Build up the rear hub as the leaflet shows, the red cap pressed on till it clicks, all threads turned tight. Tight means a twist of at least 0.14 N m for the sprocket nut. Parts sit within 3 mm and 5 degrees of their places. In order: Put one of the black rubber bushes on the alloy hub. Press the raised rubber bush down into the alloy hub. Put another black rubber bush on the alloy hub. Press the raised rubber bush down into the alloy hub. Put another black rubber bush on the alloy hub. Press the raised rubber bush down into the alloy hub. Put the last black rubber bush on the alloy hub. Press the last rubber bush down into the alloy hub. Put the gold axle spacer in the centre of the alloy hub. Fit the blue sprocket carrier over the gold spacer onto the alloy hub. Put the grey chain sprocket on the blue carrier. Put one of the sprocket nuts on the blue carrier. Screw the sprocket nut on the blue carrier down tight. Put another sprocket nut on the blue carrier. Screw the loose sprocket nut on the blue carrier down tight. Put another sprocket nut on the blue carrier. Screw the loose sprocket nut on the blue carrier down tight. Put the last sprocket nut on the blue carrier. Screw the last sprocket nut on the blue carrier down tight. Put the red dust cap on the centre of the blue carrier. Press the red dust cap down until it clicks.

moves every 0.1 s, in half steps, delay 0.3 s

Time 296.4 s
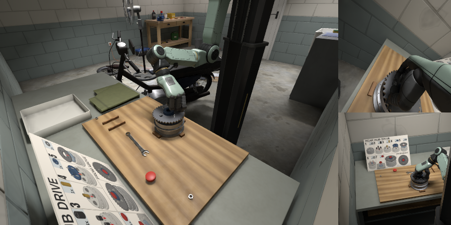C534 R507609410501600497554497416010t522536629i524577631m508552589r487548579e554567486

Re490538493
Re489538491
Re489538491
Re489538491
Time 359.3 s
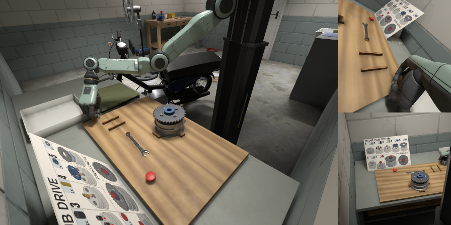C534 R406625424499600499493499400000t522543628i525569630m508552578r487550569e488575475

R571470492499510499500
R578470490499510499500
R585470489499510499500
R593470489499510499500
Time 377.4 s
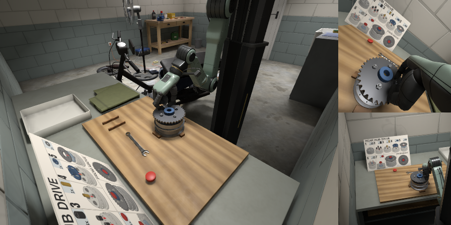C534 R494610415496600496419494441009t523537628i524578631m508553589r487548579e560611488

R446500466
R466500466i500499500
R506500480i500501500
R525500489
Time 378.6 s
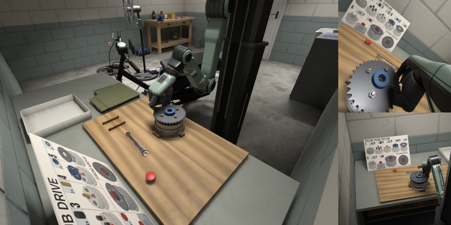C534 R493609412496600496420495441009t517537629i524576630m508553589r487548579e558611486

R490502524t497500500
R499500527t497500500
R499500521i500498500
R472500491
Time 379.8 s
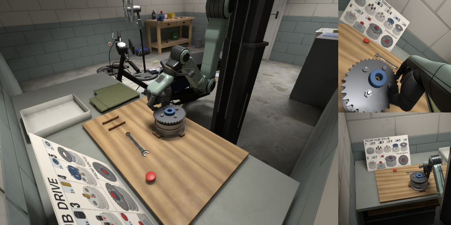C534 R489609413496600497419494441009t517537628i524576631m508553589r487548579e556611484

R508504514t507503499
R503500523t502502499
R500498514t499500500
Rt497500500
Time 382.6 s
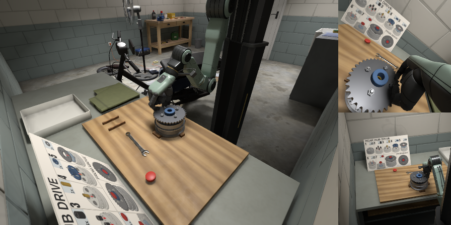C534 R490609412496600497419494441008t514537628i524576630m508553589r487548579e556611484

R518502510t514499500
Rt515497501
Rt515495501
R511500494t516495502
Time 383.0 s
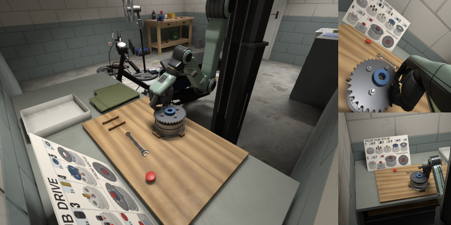C534 R491609413496600496420494441005t516540627i524576630m508553589r487548579e557611486

Rt515494502
Rt515494502
R516500490500494500500t515494502
R521500493500482500500t515493503
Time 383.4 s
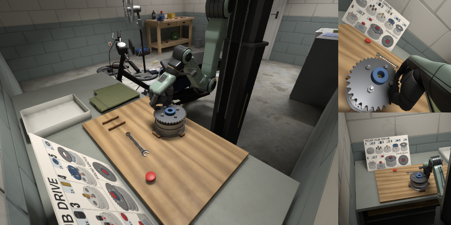C534 R491609414496600496419494441006t520539627i524576630m508553589r487548579e557611486

R524500493501470501500
R523502492501466501500
R516502493501468501500t505496502
R503500500500468500500t495501500
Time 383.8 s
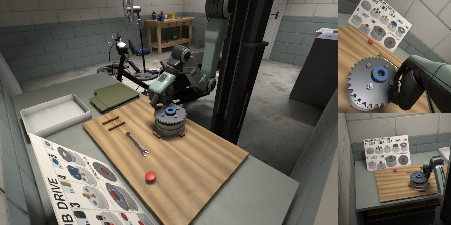C534 R492609414497600496427494431008t526537628i524576630m508553589r487548579e557611486

R496500504499468499500t493502500
R496500501500468500500t494502499
R499500499500468500500t493502499
R501500499500468500500
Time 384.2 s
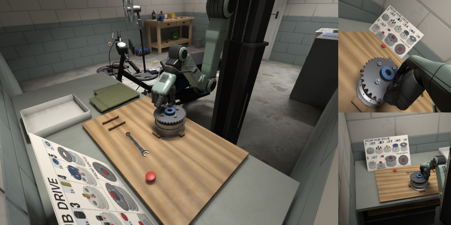C534 R494609413497600495444494417011t530534630i524576630m508553589r487548579e557611486

R501500499500472500500
Ri500501500
R500500500499496499500
hold
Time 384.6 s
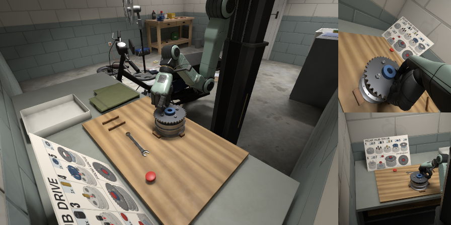C534 R494609413498600495468494405009t522536629i524576630m508553589r487548579e552610484

R503500500500500500500
hold
Ri500499500
Rt500504500i500496500
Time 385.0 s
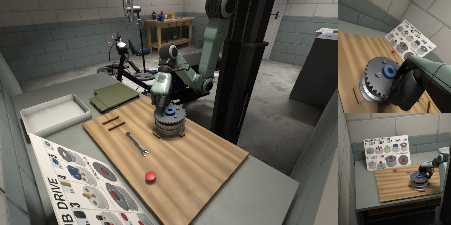C534 R494609413498600494470494405009t522536629i523577630m508553589r487548579e552610484

Ri501495500
R500500500t500504500i501495500
Ri501495500
Ri501495500
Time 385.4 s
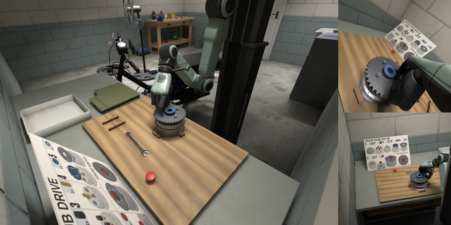C534 R494609413498600494470494405006t522539629i524575631m508553589r487548579e552610484

Rt500502500i500495500
Rt500503500i501494500
Rt500504500i500499499
Rt501507496i502492495m500500499r500500499
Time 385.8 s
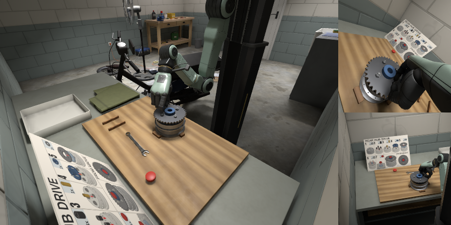C534 R494609413498600494470494405002t522541629i524570631m508553589r487548579e552610484

Rt502516491i503483489m500500496r500500497
Rt503524484i505476483r500500496
R503500500500500500500t503525484m500500496
R503500500500510500500t503526484i504475483m500500496r500500497
R501500501500524500500m500500496r500500497
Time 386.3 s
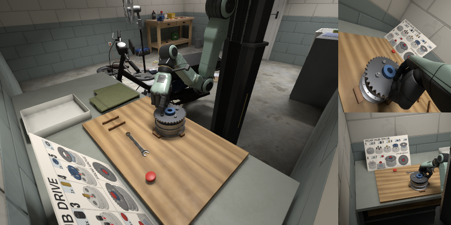C534 R493609413498600494469494405000t523542629i526569631m508553586r487549577e551610484

R501502501500532500500m500500496r500500497
R500502500501534501500t505526483m500500496r500501497
R499502501501534501500m500500496r500501497
R499502501500534500500
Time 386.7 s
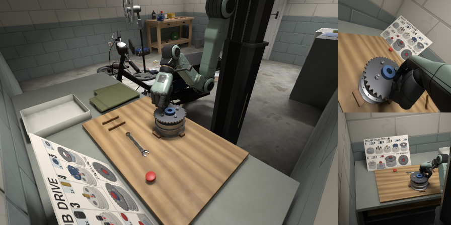C534 R494609413498600495455494411000t520542629i525569631m508553581r487549573e554611486

R499502504500536500500m500501497r500501497
R499502504500536500500
R497502503500536500500
R497502503500536500500t509526483r500502499
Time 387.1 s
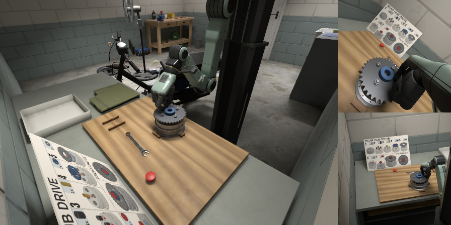C534 R494609413497600496434495425000t518543629i525569631m508553577r487550570e557611487

R497502503500536500500
R497502503500536500500
R499502504500536500500
R497502506501534501500
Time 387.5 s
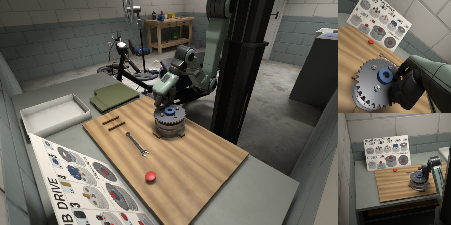C534 R494609413496600497417495445000t517543629i525569631m508554576r487552568e558611486

R497502506501524501500t512526482
R497502506500512500500
hold
Rt514527482
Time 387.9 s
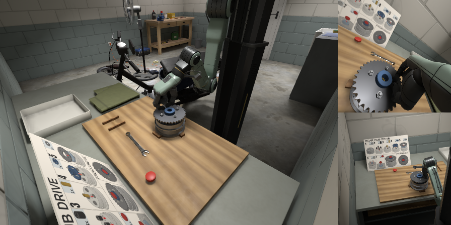C534 R494609413495600498407494464000t515543629i525569631m508554576r487552568e558611484

Rt512523485i504479486
Rt505510495i501490495
Rt499500500i500499500
Rt499499500i500501500
hold
Rt500498500i500502500
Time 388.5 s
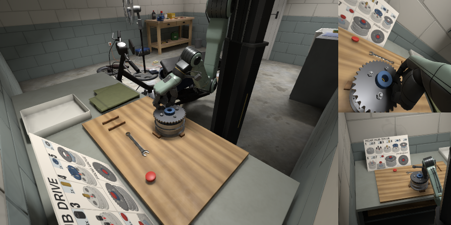C534 R494609413495600498407494465000t515542629i525568631m508554576r487552568e558611484

Rt500497500i500503500
Rt502494500i499507500m500499503r500499502
Rt504495500i499507499m500499507r500497507
Rt505497500i499504499r500497508
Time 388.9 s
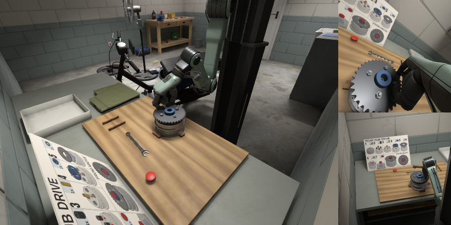C534 R494610414495600498406494466003t515540629i525571632m508554576r487552568e558611484

Rt504499500m500500507r500498508
Rt503500500m500500507r500499505
Rr500500504
Rm500500504r500500502
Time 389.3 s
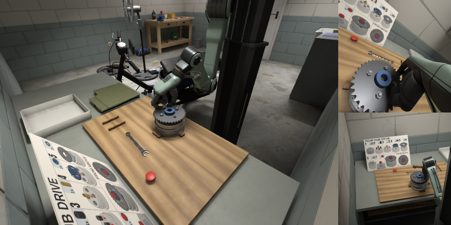C534 R494610414495600498406494466010t520536629i524577631m508553583r487549576e558611484

Rt501500500
hold
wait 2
R500500497
hold
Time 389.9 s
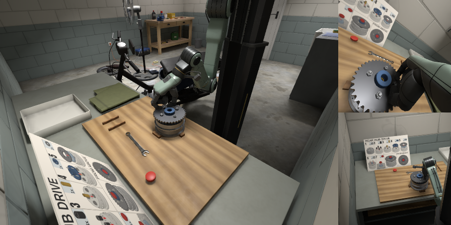C534 R494609414495600498406494466010t522536629i524577631m508552590r487549579e558611484

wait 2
R501482501t500499500i500501500
R501464501
R500460500
R500466500
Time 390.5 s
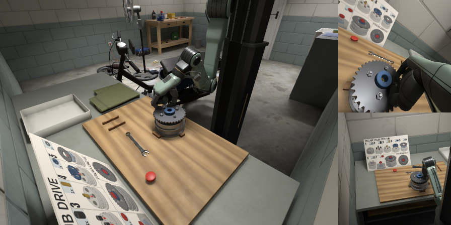C534 R494609413495600498406494466010t522536629i524577631m508552590r487549579e557611483

R499480501
hold
R500500500
hold
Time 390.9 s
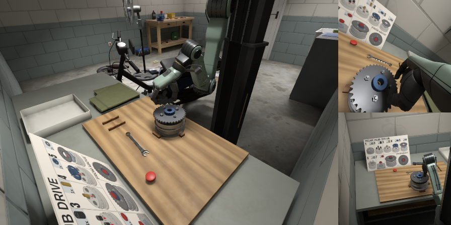C534 R494601413495600497406494466011t522535629i524578631m508552590r487549579e554610478

hold
Rt500497505i498505507
Rt500484516i496519517
Rt500470520i496536518
Rt501462514i498536510
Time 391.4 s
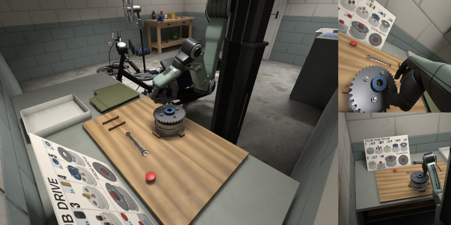C534 R494601413495600498406494466013t522534630i523579632m508552590r487549579e554610477

Rt499469504i500526501
Rt498483498i501512498
Rt497492498
hold
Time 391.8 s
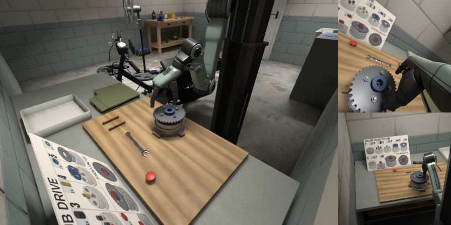C534 R494601413495600498406494466067t522500650i519618650m508552590r487549579e554610477

R500496497t499504501i500498501
R496484479494502497500t500509501i500495502
R490474456486504494500t500512501i500491502
R487480431480504491500t500511500i500490501
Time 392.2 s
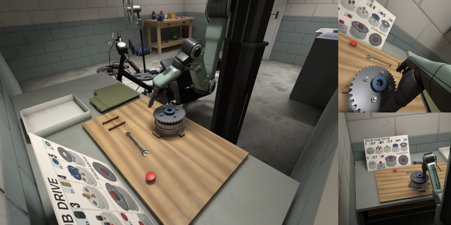C534 R494601413495600498406494466082t520488648i520625648m508552590r487549579e554610477

R486494412479504490500t499510500i499490500
R483504404476506490500t500510500i500490500
R482510405475506491500t500511500i500490500
R483516407475506491500t500511500i500490500
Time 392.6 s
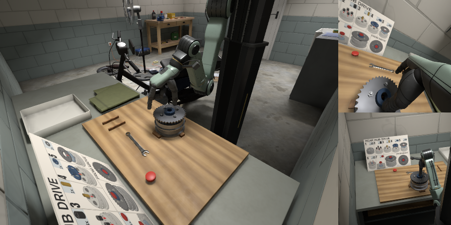C534 R491597399500599485405496469061t520503649i520612650m508552590r487549579e548607468

R483520407475506491500t500503500i500490500
R486524407473506493500t500502500i500497500
R486528407473506493500t500502500i500497500
R485532408473506493500i500497500
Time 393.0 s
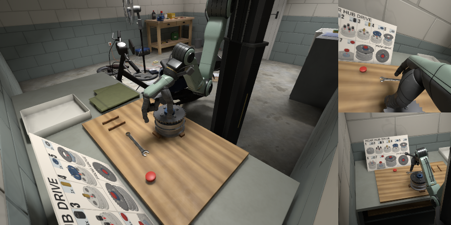C534 R488600377506595468403498474043t519514649i520600650m508552590r487549579e545605462

R486536409473506493500t500503499i500495499
R486542412473508493500t501517498i502481498m500500497r500500498
R487546422475508494500t500502500i500497500m499500500r500500501
R492548443477506497500t499497500i499505500r500500501
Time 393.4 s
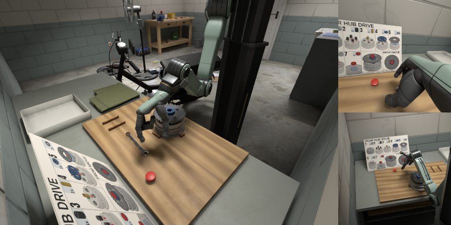C534 R485607356510586451402499479038t520516649i520595650m508553590r487549579e544603458

R496542465483504497500m500500502
R499526484490502499500t500496500i499505500
R499510496
hold
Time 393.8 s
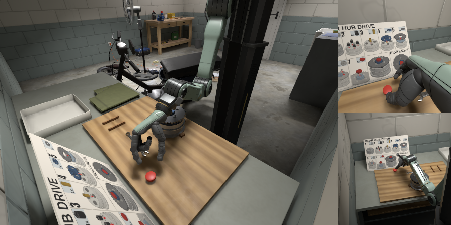C534 R482616342511578438402500483036t519518648i520594650m508552589r487549580e544603457

hold
R501520490t500503500i500498500
R503540480t500506500i500495500
R504544479i500495500
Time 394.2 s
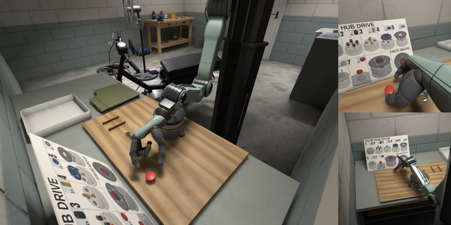C534 R482617341511577437401500483038t519517648i519595650m508552590r487549580e545603458

R504536482t500504500i500495500
R501520490t500503500i500495500
R500504497t500503500i500495500
Rt500503500i500495500
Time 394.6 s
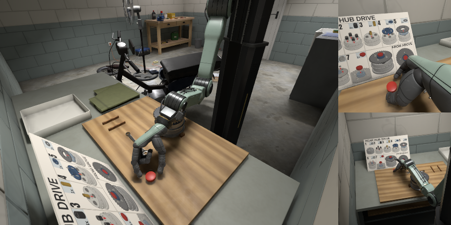C534 R483626337511577437401500483030t520523648i519590650m508552590r487549580e545603456

Rt500503500i500495500
Rt500504500i501495500
Ri501495500
Rt500504500i501495500
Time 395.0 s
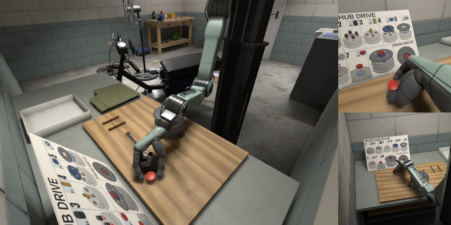C534 R483626337511576437401500483024t519526648i520585650m508552590r487549580e545603456

Rt500504500i500495500
Rt500502499i500497499m500500499r500500499
Rt500506499i500494498m500500497r500500497
R500498500t501510498i502490497m500499496r500500496
R501482504500498500500i501491498m500500496
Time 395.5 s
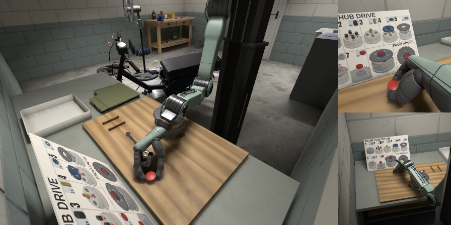C534 R483626337511576437401500483019t520529649i520580651m508552590r487549580e545603456

R503464511t501510498i501491498m500500496r500500497
R506450534500494500500m500500496r500500497
R511442559500488500500m500500496r500500497
R515442581500486500500m500500496r500500497
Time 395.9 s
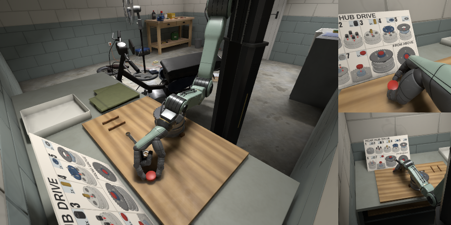C534 R483624337511577437402500482018t520529648i521579650m508552585r487549576e545603457

R520444591500484500500m500500496r500501497
R521452598500484500500
R522456599499484499500m500500497r500501497
R521460600500484497500
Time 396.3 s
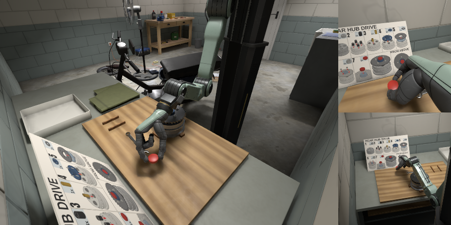C534 R486611351516577438403499475017t520530648i520579650m508553580r487549572e547606466

R520462602501484499500m500501498r500501497
R521466603501484499500
R524472603501484499500
R524478603501484499500
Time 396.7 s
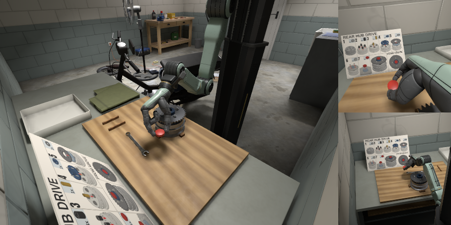C534 R491602373523576439407499464017t520530648i520579650m508553577r487550569e551610478

R521488600501486499500
R515506581500488500500
R513520555500490500500
R507516530501494499500
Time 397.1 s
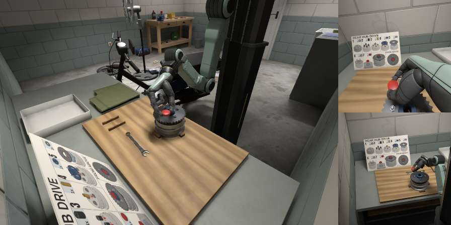C534 R497596395529576442411499454018t520530648i520579650m508553576r487551567e557611488

hold
R500502500
hold
R500502500
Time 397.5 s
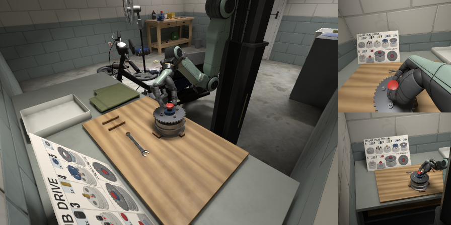C534 R499598406532576444414499449018t520530648i520579650m508553576r487551567e562611492

R500506500
R500512500501500499500
R500516500
R500516500
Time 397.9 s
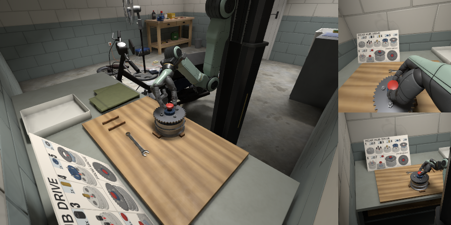C534 R499599406533576444414500449018t520530648i520579650m508553576r487551567e562611492

hold
hold
hold
R500500500t500505499i501495499
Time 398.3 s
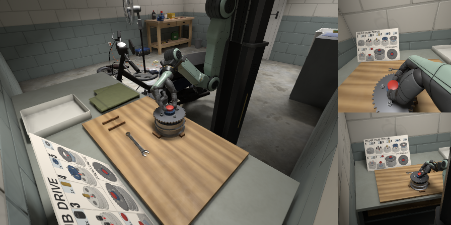C534 R499602406533576445414501449018t520530648i520580650m508553576r487551567e563612493

Rt500501500i500499500
Rt500499500i500501500
hold
Rt500499500i500501500
Rt500499500i500501500
Rt500496500i499504500
hold
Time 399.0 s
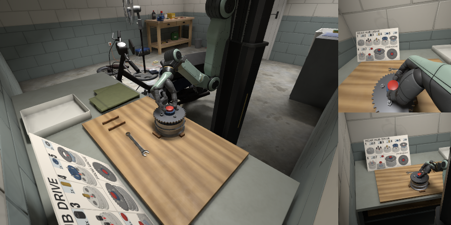C534 R499602406533577445414501449021t519528649i520582650m508553576r487551567e563612493

Rt500498500i499504500m500499504r500499503
Ri500502500m500500507r500499506
R500490500500502503500m500500507r500498509
R501476501501504510500m500500507
R501474504500506511500m500500503r500499506
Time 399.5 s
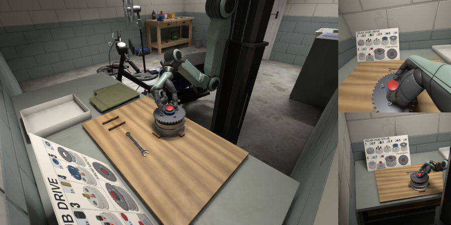C534 R499602406533577445414501449026t519525648i519586650m508553580r487550570e563612493

Rm500500503
Rm499500503
R500500500r500500501
Rm500500502
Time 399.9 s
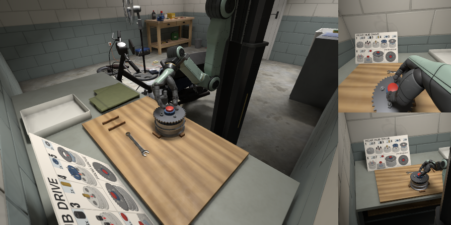C534 R499598406527578444412495452026t519525648i520587650m508553586r487548579e564612493

Rt500503500i500496500m500500502
Rt500505500i500495500
Ri500495500
Rt500504500i500494500
